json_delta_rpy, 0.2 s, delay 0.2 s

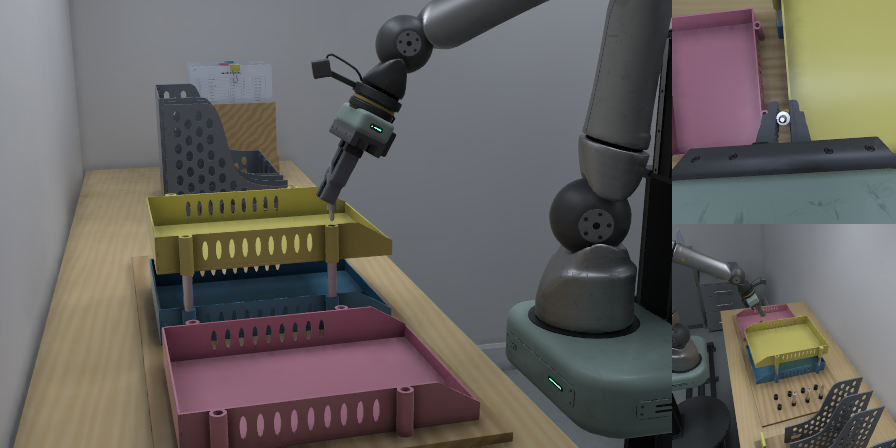R 438 5 213, 48 1 -88, 3 -100 0, 12. Camera 683 1134 468, -21 -94 -25, -97 22 -1

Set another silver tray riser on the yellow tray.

{"arm": {"position": {"x": 0.0, "y": 0.2, "z": -10.5}, "grip": 0.00}}
